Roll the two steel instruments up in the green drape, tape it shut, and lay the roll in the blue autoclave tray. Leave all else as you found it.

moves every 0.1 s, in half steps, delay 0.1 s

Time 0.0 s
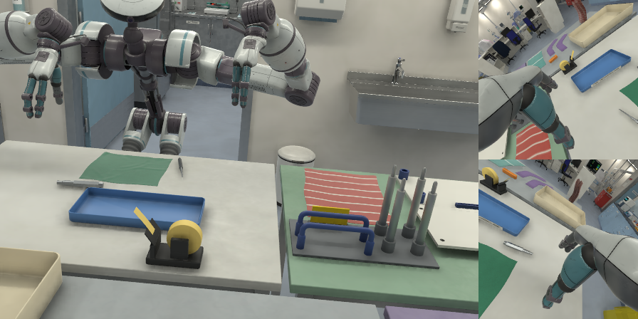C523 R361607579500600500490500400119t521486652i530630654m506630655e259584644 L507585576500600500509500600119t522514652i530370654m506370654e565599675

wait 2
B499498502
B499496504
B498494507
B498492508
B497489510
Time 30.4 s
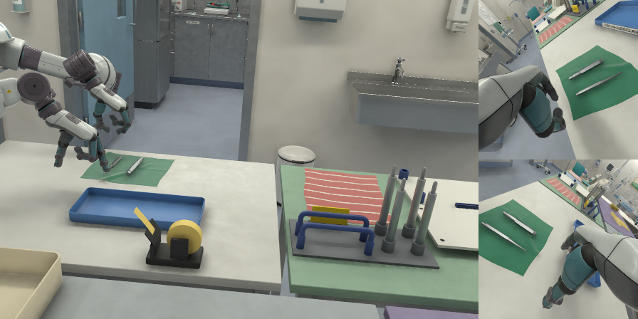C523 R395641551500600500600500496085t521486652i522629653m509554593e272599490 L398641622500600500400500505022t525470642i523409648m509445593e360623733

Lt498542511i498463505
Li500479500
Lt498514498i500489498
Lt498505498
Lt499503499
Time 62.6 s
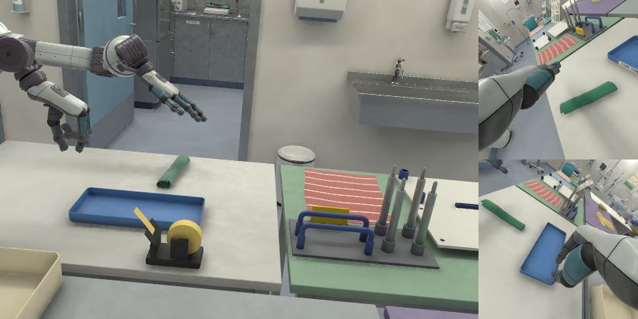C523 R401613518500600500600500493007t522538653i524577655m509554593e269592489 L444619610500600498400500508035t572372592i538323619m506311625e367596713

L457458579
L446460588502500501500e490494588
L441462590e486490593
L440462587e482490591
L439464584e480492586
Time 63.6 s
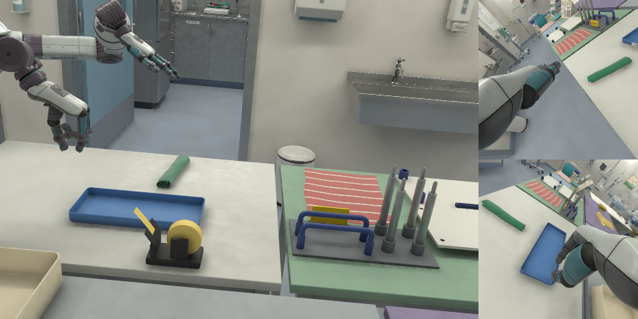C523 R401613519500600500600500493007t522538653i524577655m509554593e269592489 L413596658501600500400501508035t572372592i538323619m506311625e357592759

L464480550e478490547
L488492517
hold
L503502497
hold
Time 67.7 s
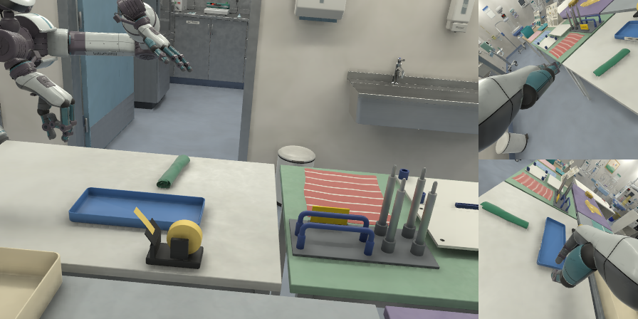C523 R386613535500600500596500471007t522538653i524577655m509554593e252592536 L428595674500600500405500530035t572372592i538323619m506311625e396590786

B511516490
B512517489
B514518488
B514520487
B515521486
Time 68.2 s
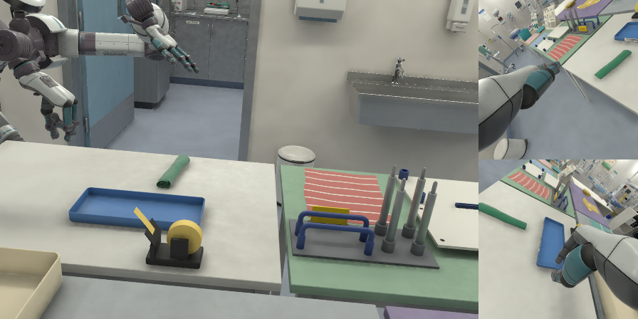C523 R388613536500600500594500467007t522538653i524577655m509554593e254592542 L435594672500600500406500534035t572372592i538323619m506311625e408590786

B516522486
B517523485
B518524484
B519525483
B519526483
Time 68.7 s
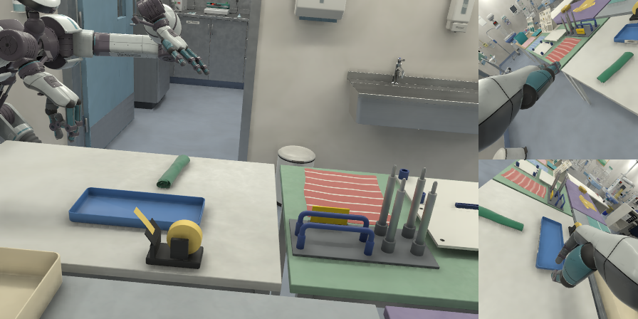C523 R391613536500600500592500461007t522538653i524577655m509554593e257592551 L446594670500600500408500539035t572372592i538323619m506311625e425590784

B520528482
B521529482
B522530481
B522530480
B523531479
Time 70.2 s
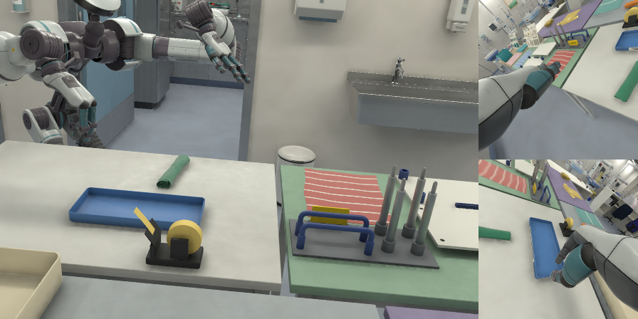C523 R402612537500600500580500440007t522538653i524577655m509554593e275592583 L487594653500600500420500560035t572372592i538323619m506311625e495590770

B529539474
B529539474
B530539474
B530540474
B530541474
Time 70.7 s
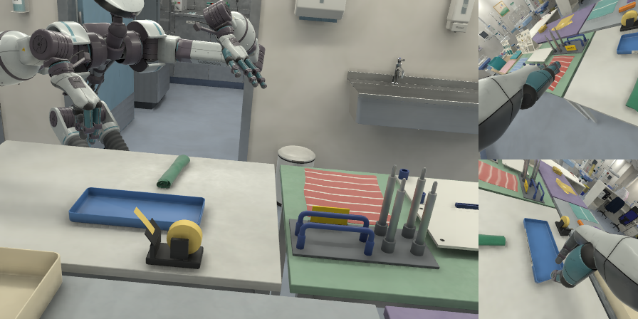C523 R406612536500600500574500433007t522538653i524577655m509554593e284592595 L502594644500600500426500568035t572372592i538323619m506311625e521590759

B530541474
B530540474
B530540473
B531541473
B531541473
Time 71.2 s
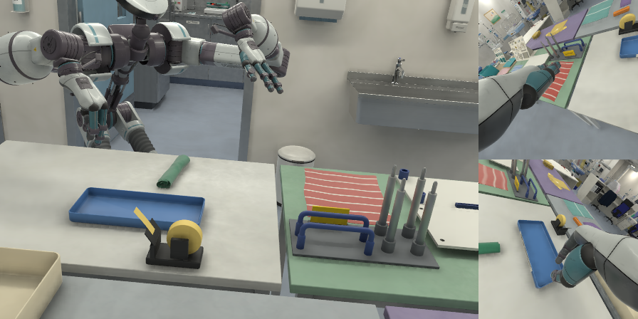C523 R411613535500600500566500425007t522538653i524577655m509554593e295592606 L518594631500600500434500575035t572372592i538323619m506311625e548590745

B531541473
B530541473
B530541473
B530541473
B531541473
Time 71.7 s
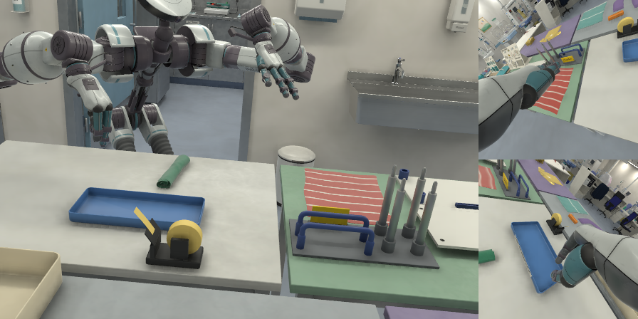C523 R414612534500600500559500419007t522538653i524577655m509554593e307592616 L531594620500600500442500581035t572372592i538323619m506311625e572590729

B531541474
B530540474
B530540474
B529539474
B529539474
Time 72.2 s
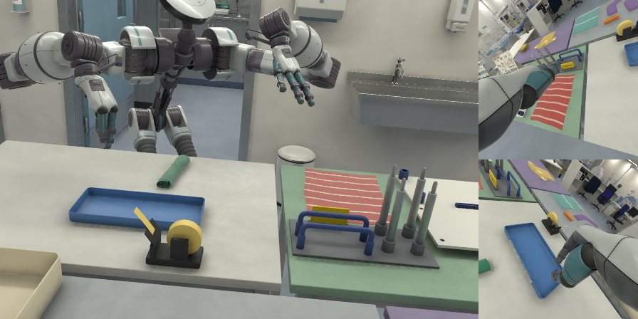C523 R419612532500600500550500414007t522538653i524577655m509554593e320592624 L543594606500600500450500587035t572372592i538323619m506311625e595590710

B529539474
B529539475
B528538475
B528537476
B527537476
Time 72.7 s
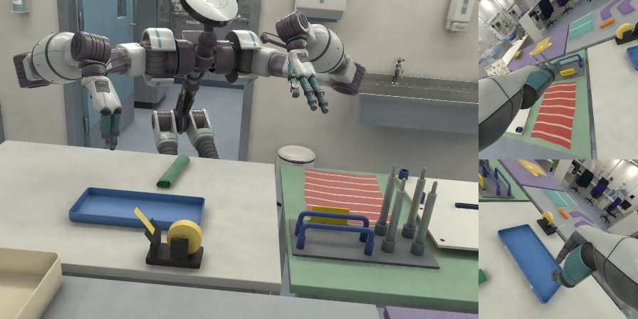C523 R423612530500600500541500409007t522538653i524577655m509554593e333592631 L554594590500600500459500591035t572372592i538323619m506311625e615590691

B527536476
B526535477
B526535478
B525534478
B525533478
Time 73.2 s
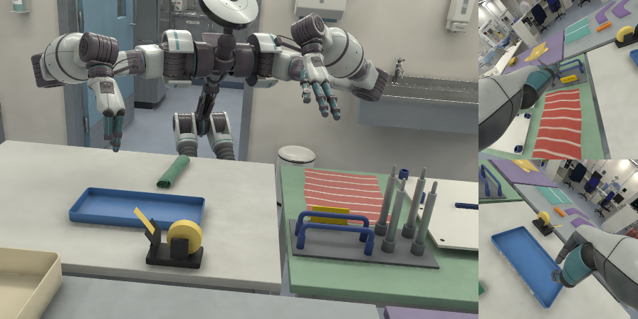C523 R426613528500600500534500406007t522538653i524577655m509554593e345592636 L561595578500600500466500594035t572372592i538323619m506311625e631590671

B524533478
B523532479
B523531480
B522529481
B521529481
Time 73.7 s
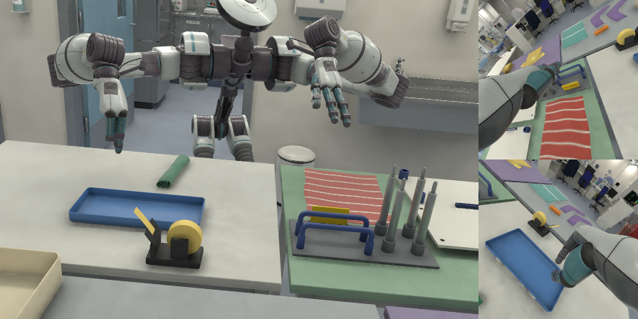C523 R428612526500600500527500404007t522538653i524577655m509554593e356592640 L567594565500600500474500596035t572372592i538323619m506311625e644590652

B520528482
B520527483
B519525483
B518525484
B517524485
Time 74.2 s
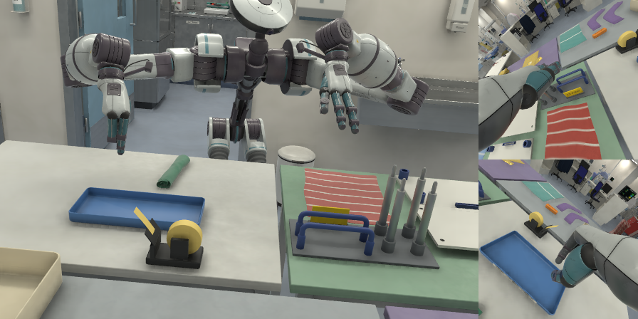C523 R430613524500600500520500402007t522538653i524577655m509554593e366592642 L572595554500600500480500598035t572372592i538323619m506311625e654590636

B516522485
B516521486
B515520487
B514519488
B513518488
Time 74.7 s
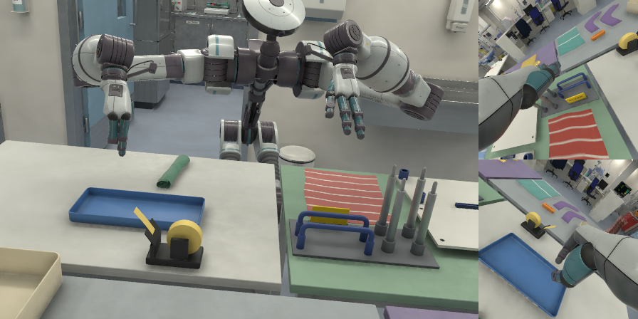C523 R432613522500600500515500401007t522538653i524577655m509554593e374592644 L574595545500600500485500599035t572372592i538323619m506311625e661590623

B512516489
B510515490
B509514492
B509513492
B509511493
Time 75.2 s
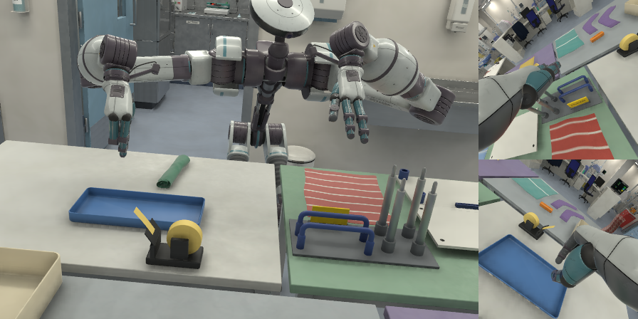C523 R433612521500600500512500401007t522538653i524577655m509554593e379592644 L576594539500600500489500599035t572372592i538323619m506311625e666590613

B507510493
B506508495
B505507495
B504506496
B503504497
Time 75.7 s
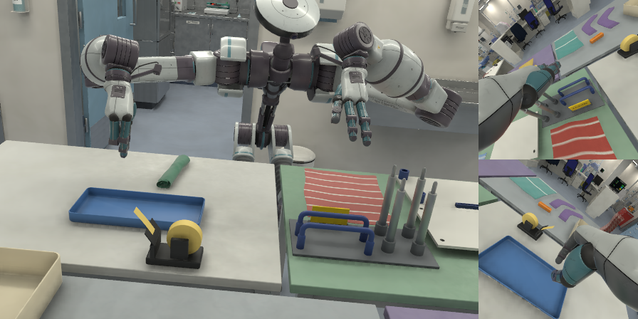C523 R433613520500600500510500400007t522538653i524577655m509554593e382592645 L577594535500600500491500600035t572372592i538323619m506311625e668590608

B502503499
hold
hold
hold
hold
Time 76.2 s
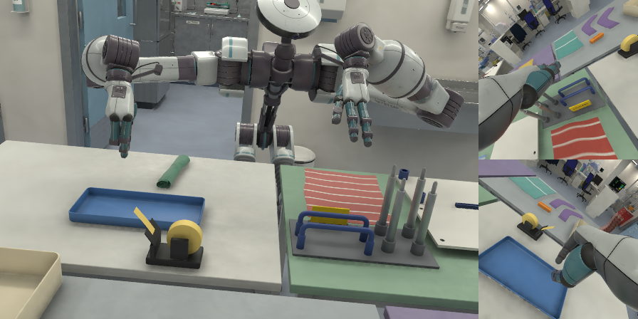C523 R434612520500600500509500400007t522538653i524577655m509554593e383592645 L577594535500600500491500600035t572372592i538323619m506311625e669590607

hold
hold
R503500475509522500500t500497500i499504500
R505500452516546499500t500495500i499505500
R509502438519556498500
R509504438521556498500
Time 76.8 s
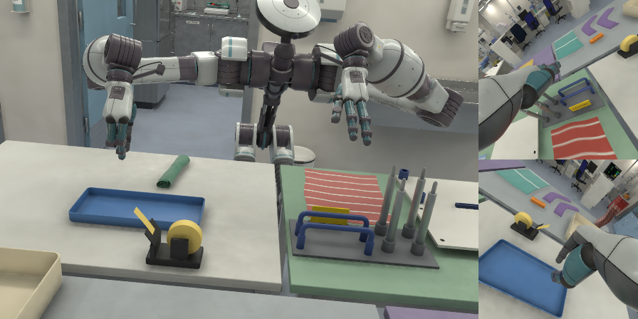C523 R434612514502600507488508401012t521535653i523581654m509554593e390592632 L577594535500600500491500600035t572372592i538323619m506311625e669590607

R507502442519556498500e562482414
R506500443518556495500
R504498444517556492500
R504502443517554492500
R503504442515554491500
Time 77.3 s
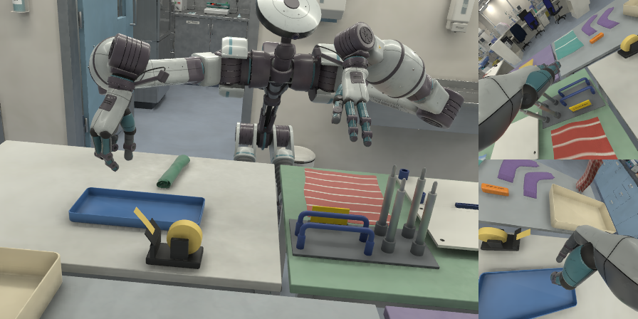C523 R436613499517596520443527422014t521534653i523582655m509554593e407588611 L577594535500600500491500600035t572372592i538323619m506311625e669590607

R504502443512556488500
R503500446510556487500
R503502446510556487500e581474445
R505504447509556484500
R505502447505556485500
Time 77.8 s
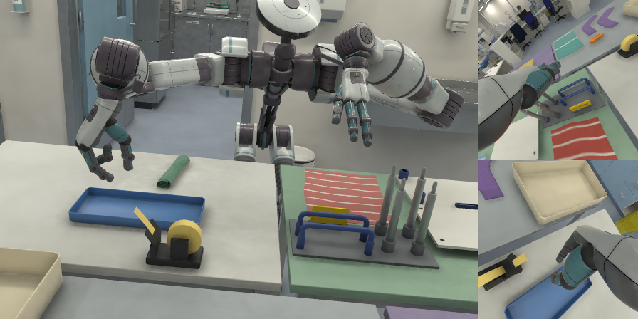C523 R438613484540590517418544463014t521534653i523582655m509554593e429582594 L577594535500600500491500600035t572372592i538323619m506311625e669590607

R505504452503554484500
R505506456503552484500
R513516466502538490500
R523528478502522496500
R527536488
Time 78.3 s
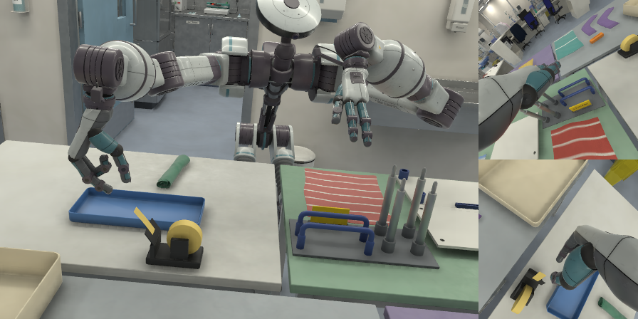C523 R442615473556583500417556501014t521534653i523582655m509554593e449577585 L577594535500600500491500600035t572372592i538323619m506311625e669590607

R528540495
R518530499
hold
hold
hold
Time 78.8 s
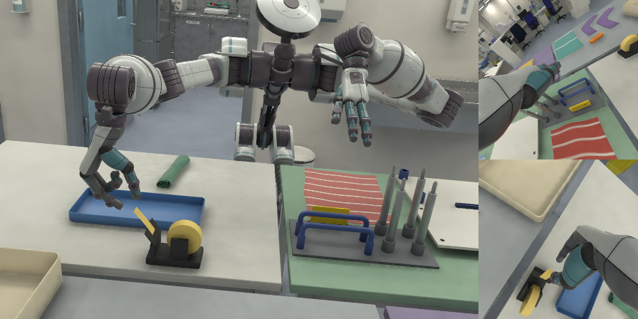C523 R447622471556583499417556502014t521534653i523582655m509554593e447582585 L577595535500600500491500600035t572372592i538323619m506311625e669590607

R504506500500498500500
R510516498500496500500
R514520498500496500500
R515516500
R513516501
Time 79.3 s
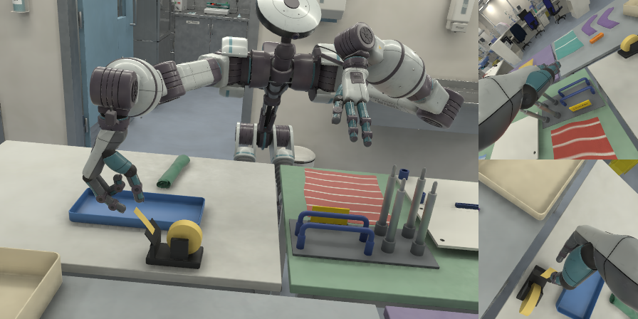C523 R450625471556583500417556500014t521534653i523582655m509554593e446585585 L577595535500600500491500600035t572372592i538323619m506311625e669590607

R511518501
R513518500
R513516500
R507510499
hold
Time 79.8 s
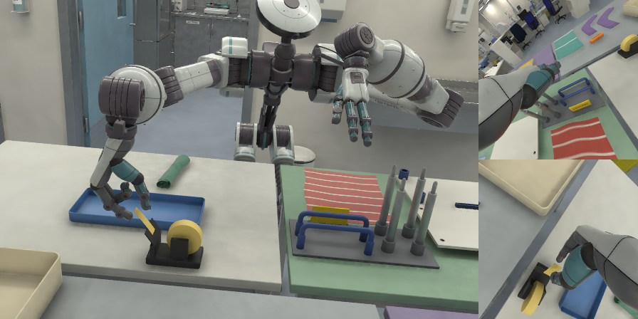C523 R453629471556583500417556500014t521534653i523582655m509554593e446588586 L577595535500600500491500600035t572372592i538323619m506311625e669590607

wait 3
Rt500503500i500498500
Rt500504500i500496500
hold
Rt500503500i501496500
Rt500503500i501496500
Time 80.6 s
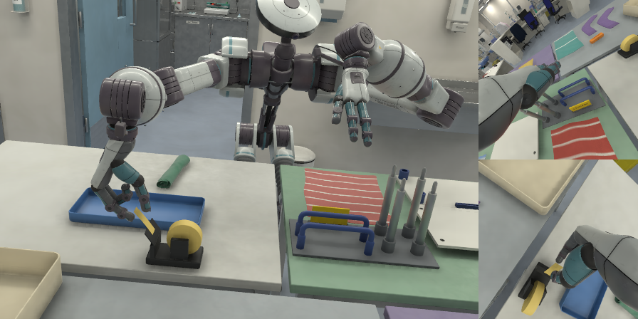C523 R453629471556583500417556500009t522537653i523579655m509554593e446588585 L577594535500600500491500600035t572372592i538323619m506311625e669590607

Ri501496500
Rt500503500i500496500
Rt500503500i500496500
Rt500503500i500496500
Rt499503500i500496500
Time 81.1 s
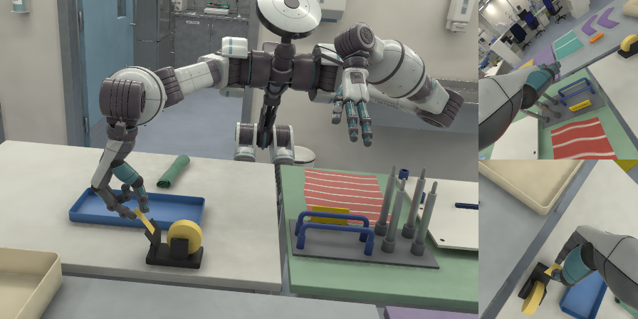C523 R453629471556583500417556500001t522542653i524572655m509554593e446588585 L577595535500600500491500600035t572372592i538323619m506311625e669590607

Rt499503500i500496500
Rt500503500i501496500
Rt500503500i500496500
Rt500503500i500496500
Rt500503500i501496499
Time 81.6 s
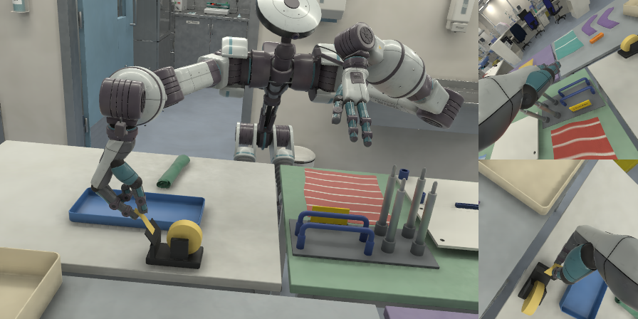C523 R452629471556583500417556500000t521546653i525567655m509554593e446588585 L577595535500600500491500600035t572372592i538323619m506311625e669590607

Rt500503500i501495499
R506498501500500509500t500504500
R515492500500500524500t500505500e503490499
R522488501500500538500t500506500
R524488500500500542500t501505498i501494498
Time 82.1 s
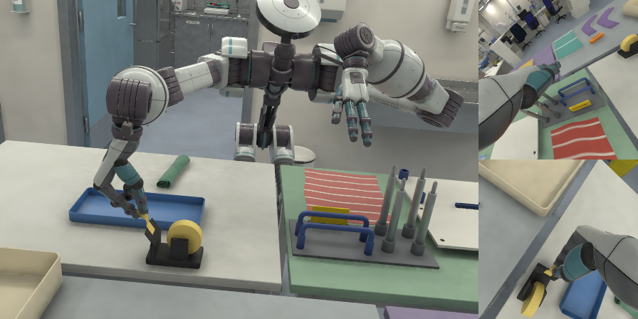C523 R454629471546589500411546500000t521547654i525566655m509554593e447587585 L577595535500600500491500600035t572372592i538323619m506311625e669590607

R527490499500500542500t501511496i502488496m500500497
R527494499501500540500t502515495i503483494m500499496
R527498499501500540500t501516495i502483494
R526500501501500540500m500500496
R529500500500500542500m500500496
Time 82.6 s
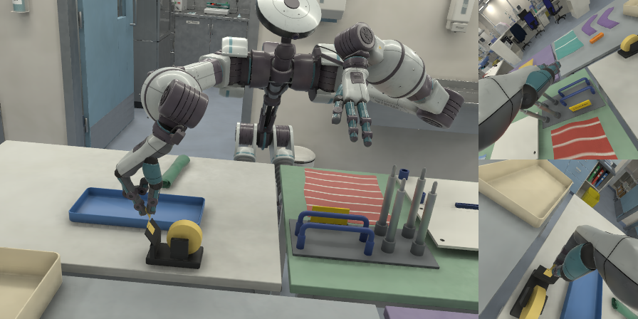C523 R459627471509600500400509500000t521547654i525564655m509553589e455585582 L577594535500600500491500600035t572372592i538323619m506311625e669590607

R527502499500500542500m500500496
R522504499501500531500i503485494m500500496e537496491
R513502500500500515500m500500496
R504496500500500504500m500500496
R504496502m500501497
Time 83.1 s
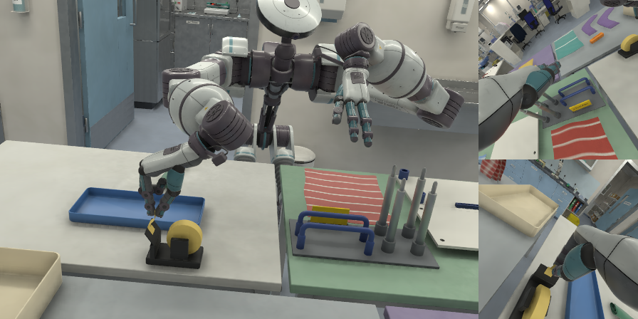C523 R463627471483599500401483500000t522547654i526564655m509554582e462585580 L578595535500600500491500600035t572372592i538323619m506311625e669590607

R506496501m500501498
R506496501t501516495m500502498
R507494499
R504494500
R504496500
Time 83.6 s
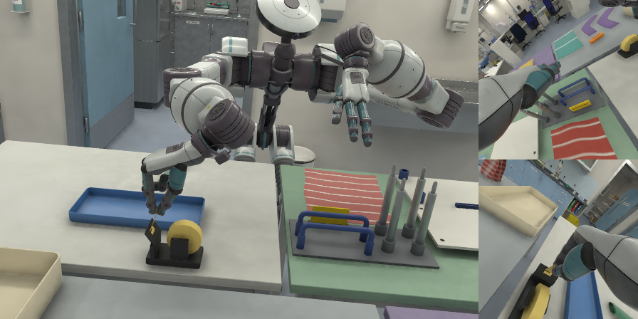C523 R465626471483599500401483500000t522548654i526564655m509556579e463584580 L577595535500600500491500600035t572372592i538323619m506311625e669590607

R504496500
R504494500
R504496500
R504494500
R504494500
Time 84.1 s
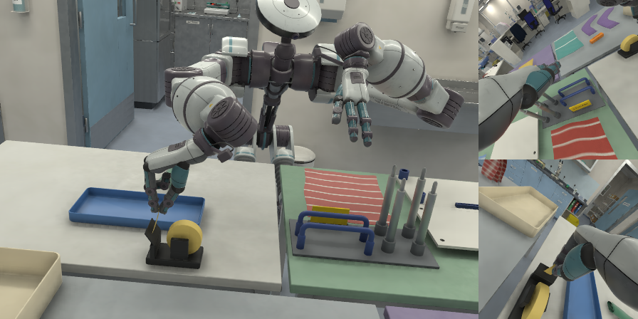C523 R466625471483599500401483500000t522548654i526564655m509556579e464584580 L577595535500600500491500600035t572372592i538323619m506311625e669590607

R502492501
R502492501
R502490501
R503490499
R502488501
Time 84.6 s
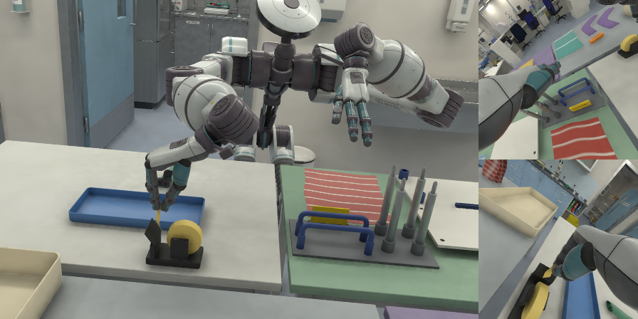C523 R466623471483599500401483500000t522548654i526564655m509556579e465583580 L577594535500600500491500600035t572372592i538323619m506311625e669590607

R502484501
R500474500
R500460500
R500462500
hold
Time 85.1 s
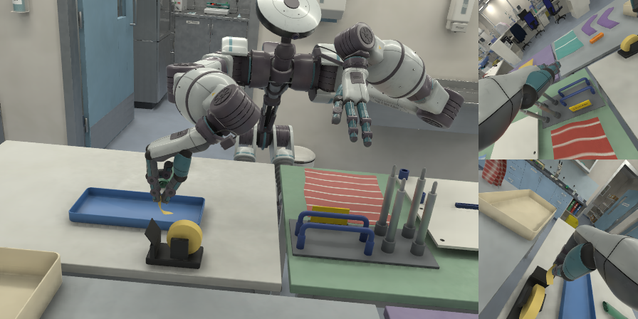C523 R467615471483599500401483500000t522548654i526564655m509556579e466579580 L577595535500600500491500600035t572372592i538323619m506311625e669590607

R500498500
R500502500499500502500
hold
hold
hold
